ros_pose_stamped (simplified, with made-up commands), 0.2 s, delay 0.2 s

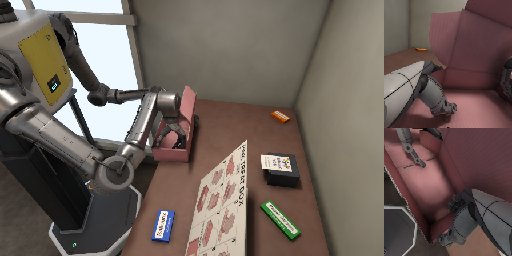R 489 -59 854, -55 -19 -81, 80 17 -58, 71, tips 11 7 134, 25 94 136, 6 94 136, -10 97 132. L 585 121 806, 7 -78 -62, -98 5 -18, 69, tips 13 -15 134, 24 -102 135, 7 -99 135, -12 -95 131. Base. Camera 553 -761 1551, 5 76 -65, 100 -8 -1
right_pose: {position: {x: 0.4890, y: -0.0590, z: 0.8538}, orientation: {x: -0.589, y: -0.747, z: 0.258, w: 0.166}}
right_gripper: {position: 0.0710}
right_thumb: {thumb_x: 0.0115, thumb_y: 0.0072, thumb_z: 0.1339}
right_index: {index_x: 0.0247, index_y: 0.0944, index_z: 0.1356}
right_middle: {middle_x: 0.0063, middle_y: 0.0943, middle_z: 0.1357}
right_ring: {ring_x: -0.0104, ring_y: 0.0967, ring_z: 0.1317}
left_pose: {position: {x: 0.5855, y: 0.1209, z: 0.8062}, orientation: {x: 0.593, y: -0.678, z: 0.352, w: 0.253}}
left_gripper: {position: 0.0694}
left_thumb: {thumb_x: 0.0127, thumb_y: -0.0147, thumb_z: 0.1339}
left_index: {index_x: 0.0244, index_y: -0.1019, index_z: 0.1351}
left_middle: {middle_x: 0.0067, middle_y: -0.0987, middle_z: 0.1351}
left_ring: {ring_x: -0.0117, ring_y: -0.0952, ring_z: 0.1312}
base: {forward: 0.0000, left: 0.0000, turn_left: 0.000}

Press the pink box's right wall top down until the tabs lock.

right_pose: {position: {x: 0.4921, y: -0.0607, z: 0.8407}, orientation: {x: -0.625, y: -0.749, z: 0.189, w: 0.116}}
right_thumb: {thumb_x: 0.0113, thumb_y: 0.0073, thumb_z: 0.1339}
right_index: {index_x: 0.0247, index_y: 0.0946, index_z: 0.1356}
right_middle: {middle_x: 0.0063, middle_y: 0.0942, middle_z: 0.1357}
right_ring: {ring_x: -0.0119, ring_y: 0.0911, ring_z: 0.1316}
left_pose: {position: {x: 0.5845, y: 0.1206, z: 0.7934}, orientation: {x: 0.588, y: -0.685, z: 0.357, w: 0.240}}
left_gripper: {position: 0.0799}
left_thumb: {thumb_x: 0.0108, thumb_y: -0.0036, thumb_z: 0.1340}
left_index: {index_x: 0.0247, index_y: -0.1000, index_z: 0.1355}
left_middle: {middle_x: 0.0066, middle_y: -0.0981, middle_z: 0.1352}
left_ring: {ring_x: -0.0118, ring_y: -0.0950, ring_z: 0.1312}
base: {forward: 0.0001, left: -0.0002, turn_left: 0.000}
